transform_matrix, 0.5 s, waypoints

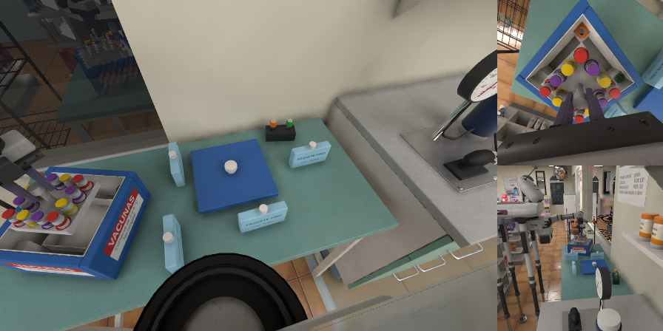R 591 336 208, 0 -1 -100, 64 -77 0, 23. Base. Head -16 52. Camera 243 -20 598, 59 -17 -79, -27 -96 0
matrix: 0.767 0.641 -0.002 0.591 0.641 -0.767 -0.006 0.336 -0.005 0.003 -1.000 0.208; gripper: 0.023
base: 0.000 0.000 0.000
head: -0.275 0.905

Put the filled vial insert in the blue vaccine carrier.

matrix: 0.769 0.639 -0.002 0.592 0.639 -0.769 -0.006 0.336 -0.005 0.003 -1.000 0.156; gripper: 0.010
